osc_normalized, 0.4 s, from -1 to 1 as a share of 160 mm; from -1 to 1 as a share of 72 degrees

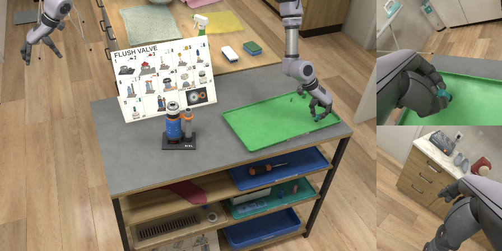R 704 -141 1159, 0 0 -100, 87 -50 0, 96, tips 15 -12 123, 26 105 124, 5 106 125, -16 106 122, -40 102 103. L -2 688 889, 0 1 -100, 38 -93 -1, 10, tips 15 -35 124, 22 -61 125, 5 -58 125, -11 -40 64, -27 -38 58. Base. Camera 1226 1050 1916, -55 -48 -68, -66 75 0

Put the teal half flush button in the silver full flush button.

[0.000, 0.000, 0.000, 0.000, 0.000, 0.000, -1.00, 0.000, 0.000, 0.000, 0.000, 0.000, 0.000, 0.000, 0.000, 0.000, 0.000, 0.000, 0.000, 0.000, 0.000, 0.000, 0.134, -0.091, 0.243, 0.000, 0.000, 0.000, 1.00, -0.001, -0.003, 0.004, 0.000, -0.002, 0.003, 0.000, -0.002, 0.002, 0.000, 0.000, -0.016, 0.000, 0.000, -0.009, 0.000, 0.000, 0.000]
